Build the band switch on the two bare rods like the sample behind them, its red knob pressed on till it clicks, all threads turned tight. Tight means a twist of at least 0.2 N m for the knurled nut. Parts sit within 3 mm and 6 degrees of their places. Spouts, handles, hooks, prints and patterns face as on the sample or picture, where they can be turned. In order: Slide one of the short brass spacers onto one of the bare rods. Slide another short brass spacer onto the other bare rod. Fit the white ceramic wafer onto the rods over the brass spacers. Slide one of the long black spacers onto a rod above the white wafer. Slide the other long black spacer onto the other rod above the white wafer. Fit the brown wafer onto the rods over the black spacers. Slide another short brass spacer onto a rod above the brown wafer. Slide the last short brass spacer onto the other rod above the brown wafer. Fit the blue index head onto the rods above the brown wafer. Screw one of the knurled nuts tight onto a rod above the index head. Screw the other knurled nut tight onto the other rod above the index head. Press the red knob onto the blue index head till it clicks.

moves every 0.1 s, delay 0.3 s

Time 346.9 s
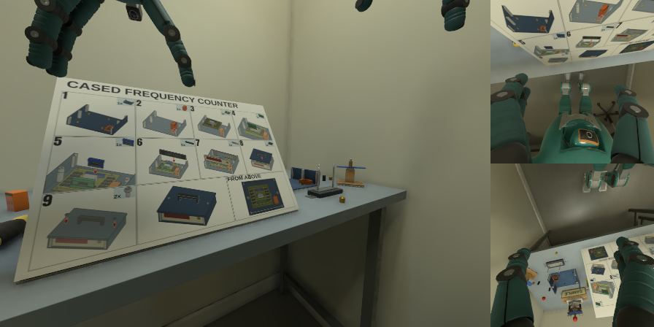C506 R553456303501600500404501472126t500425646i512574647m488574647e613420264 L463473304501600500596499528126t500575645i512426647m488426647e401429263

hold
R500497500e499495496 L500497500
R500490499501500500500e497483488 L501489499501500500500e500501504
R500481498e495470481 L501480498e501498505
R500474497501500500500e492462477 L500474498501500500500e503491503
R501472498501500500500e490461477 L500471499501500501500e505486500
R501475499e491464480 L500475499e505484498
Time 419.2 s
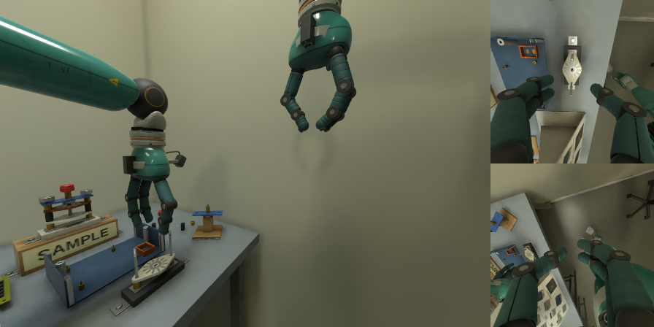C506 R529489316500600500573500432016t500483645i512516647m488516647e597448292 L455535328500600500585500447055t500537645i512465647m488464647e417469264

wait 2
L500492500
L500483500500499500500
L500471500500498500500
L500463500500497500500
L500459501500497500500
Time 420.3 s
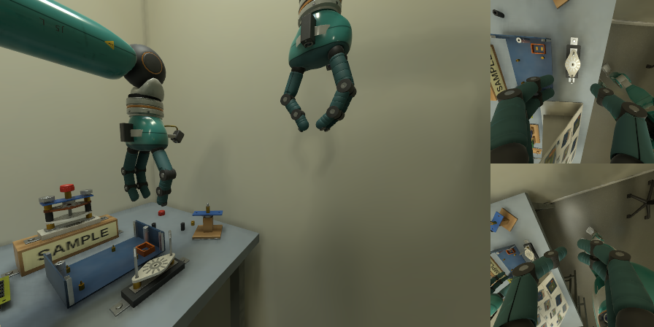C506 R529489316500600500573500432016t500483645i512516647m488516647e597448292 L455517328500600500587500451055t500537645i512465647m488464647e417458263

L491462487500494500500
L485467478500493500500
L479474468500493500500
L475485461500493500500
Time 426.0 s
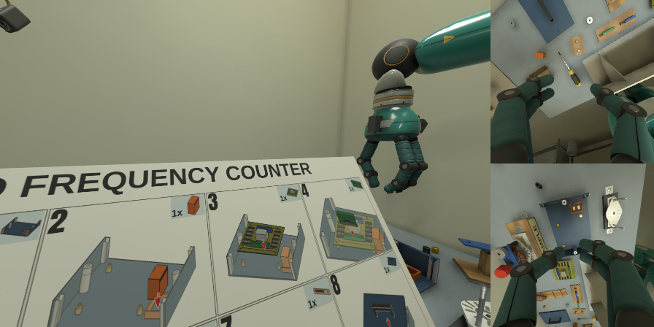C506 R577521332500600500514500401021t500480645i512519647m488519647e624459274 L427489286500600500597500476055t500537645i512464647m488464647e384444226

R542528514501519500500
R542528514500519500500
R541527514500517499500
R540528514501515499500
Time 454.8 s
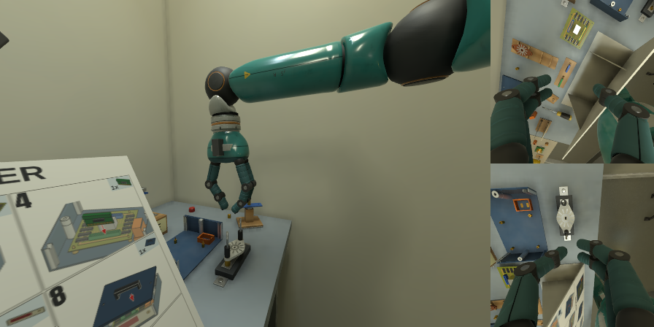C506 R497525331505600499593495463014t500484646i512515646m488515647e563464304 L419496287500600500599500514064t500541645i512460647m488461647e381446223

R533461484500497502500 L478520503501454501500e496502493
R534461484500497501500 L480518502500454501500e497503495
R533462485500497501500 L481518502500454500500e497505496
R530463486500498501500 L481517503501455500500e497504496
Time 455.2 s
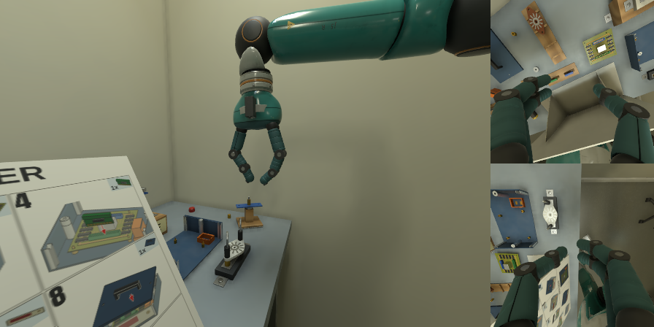C506 R511508324502600500594498467014t500484646i512515646m488515647e580456301 L409505288500600500569500573064t500541645i512460647m488460647e378449220

R528469487499498501500 L481519502500454501500e497505497
R521477490 L482517502500454501500e498505499
R513483494 L482515503501454501500e498503497
R506493497 L482517502500454500500e498505499
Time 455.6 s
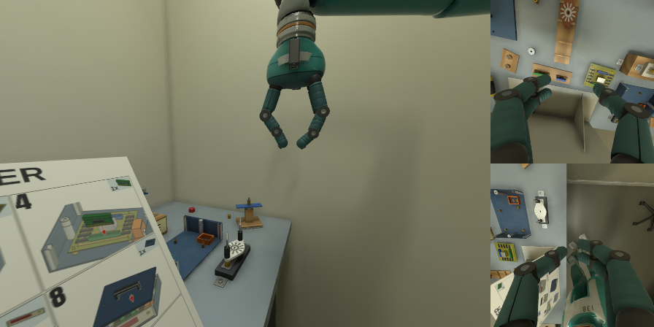C506 R524493318500600500596500470014t500484646i512515646m488515647e593449295 L401513290500600499506501600064t500541645i512460647m488460647e377451219

L481517502500454500500e498505500
L481515503500454501500e499504500
L482516503500455501500e499505500
L483517502501455501500e499505501
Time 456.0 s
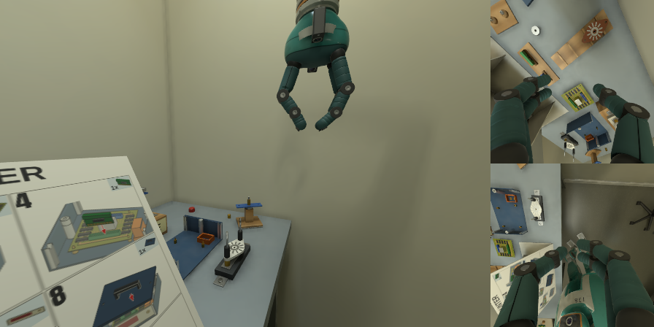C506 R528488316500600500596500471014t500484646i512515646m488515647e596447292 L393520291500600500441501581064t500541645i512460647m488460647e376453218

L482519502501454501500e499505502
L481517503500454500500e500505503
L480517503500454500500
L479519503501454501500
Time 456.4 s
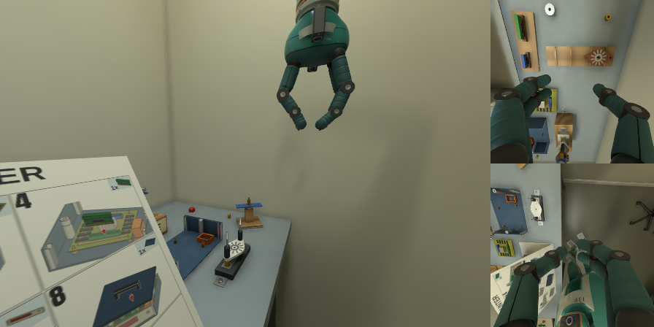C506 R528488316500600500596500471014t500484646i512515646m488515647e596447293 L385528292500600500403500524064t500541645i512460647m488460647e376455219

L479521502500455501500
L478521503500455500500
L478523503500455500500
L481528502500457501500
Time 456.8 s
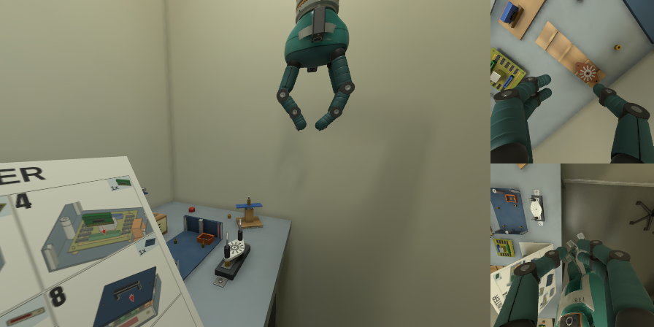C506 R528489316500600500596500471014t500484646i512515646m488515647e596447292 L376536293500600500410500457064t500541645i512460647m488460647e376459221

L485530501501462501500
L492526501501475501500
L496520500500487501500
L499511500
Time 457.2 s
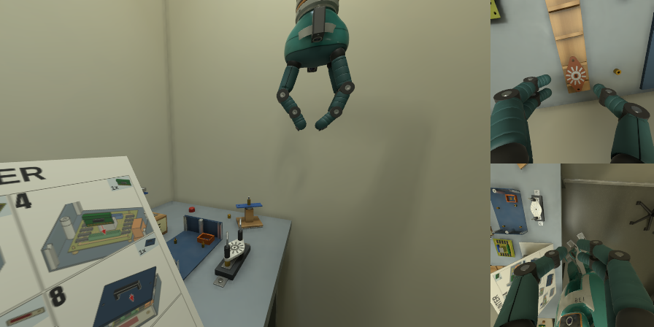C506 R528489316500600500596500471014t500484646i512515646m488515647e596447292 L368548294500600500453500412064t500541645i512460647m488460647e377465224

L500503500
hold
hold
hold
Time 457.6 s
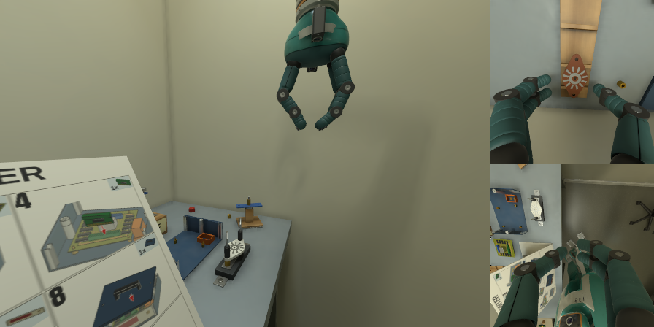C506 R528488316500600500596500471014t500484646i512515646m488515647e596447292 L366553294500600500464500407064t500541645i512460647m488460647e377467226

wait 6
L500505498
L500510496
L499514496
L499514498e501503502
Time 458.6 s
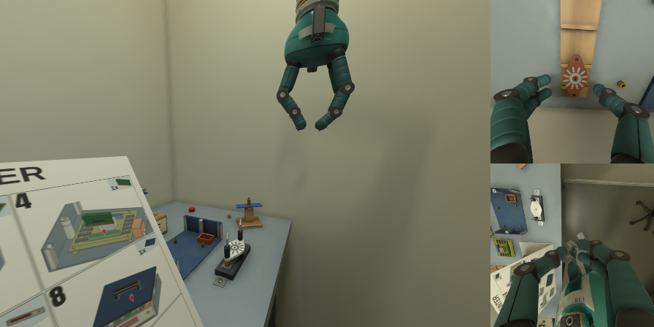C506 R528488316500600500596500471014t500484646i512515646m488515647e596447292 L367554294500600500464500407064t500541645i512460647m488460647e377467226

L500514499
L501511500
L500507500
L500502500
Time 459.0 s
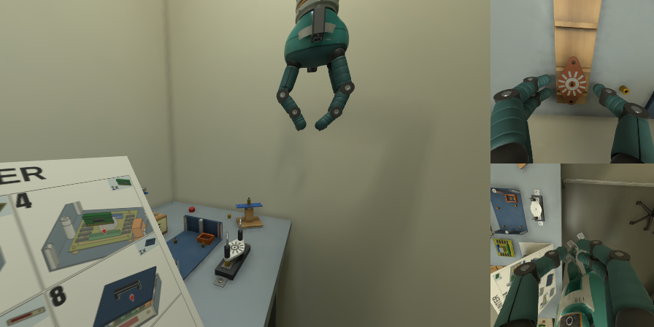C506 R528488316500600500596500471014t500484646i512515646m488515647e596447292 L366560293500600500464500407064t500541645i512460647m488460647e377469226

hold
hold
Lt500496500i500504500m500504500
Lt500495500i500505500m500505500
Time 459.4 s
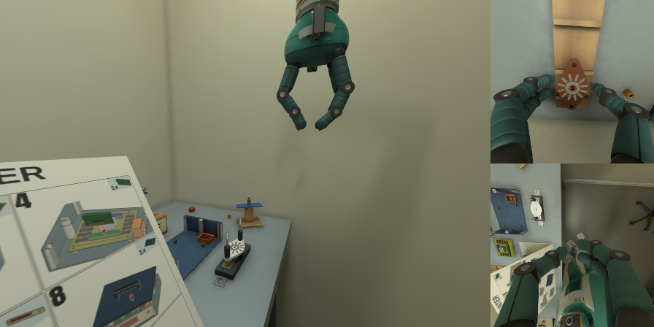C506 R528488316500600500596500471014t500484646i512515646m488515647e596447292 L367562293500600500464500407064t500541645i512460647m488460647e377470227

Lt500495500i500505500m500505500
Lt500495500i500505500m500505500
Lt500495500i500505500m500505500
Lt500495500i500505500m500505500
Lt500495500i500505500m500505500
